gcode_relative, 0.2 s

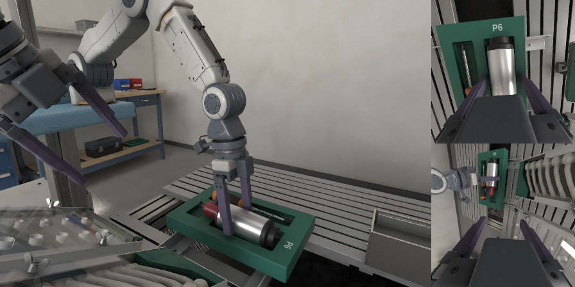R 713 -67 274, 0 57 -82, 0 -82 -57, 75. L 818 152 84, 15 0 -99, 0 -100 0, 71. Camera 1042 -245 384, -55 78 -29, 82 57 -1

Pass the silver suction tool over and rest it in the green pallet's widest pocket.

T2 G91 G1 X0.0 Y0.0 Z0.0 A0.0 B0.0 C0.0 S74.4
